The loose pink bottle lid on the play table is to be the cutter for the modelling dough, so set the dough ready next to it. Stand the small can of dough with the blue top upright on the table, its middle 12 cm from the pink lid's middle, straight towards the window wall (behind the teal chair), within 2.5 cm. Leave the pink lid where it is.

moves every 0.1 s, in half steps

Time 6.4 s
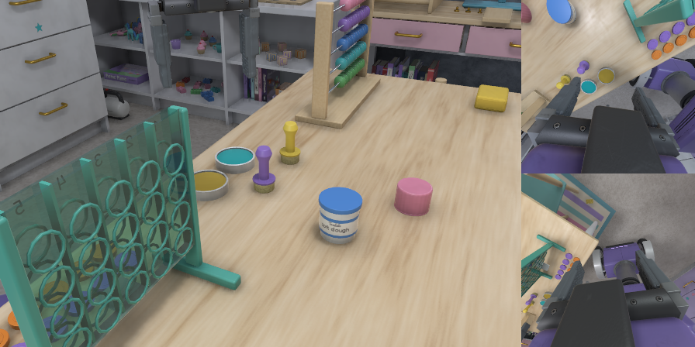C530 R397534290500600500405500469094e336452327 L483547390500600500405500469094e423444400

hold
L515504496498498500500
L539512490496496498500
L564520485492494497500
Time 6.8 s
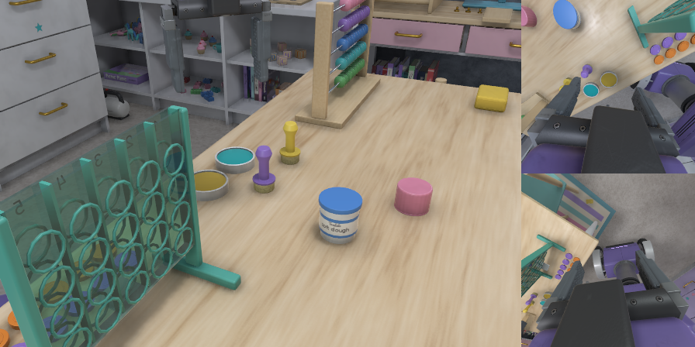C530 R397534290500600500405500469094e336452327 L489548389501600498406500467094e426446398

L580528483489492495500
L587534481487492494500
L589540480487492492500
L587546479487490492500
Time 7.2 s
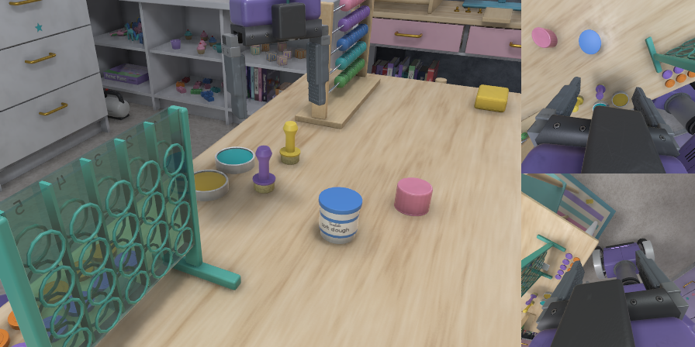C530 R397534290500600500405500469094e336452327 L507556385505599489408500461094e440454393

L583552479487490492500
L575558480487490494500
L565566479487492494500
L546564481489494493500
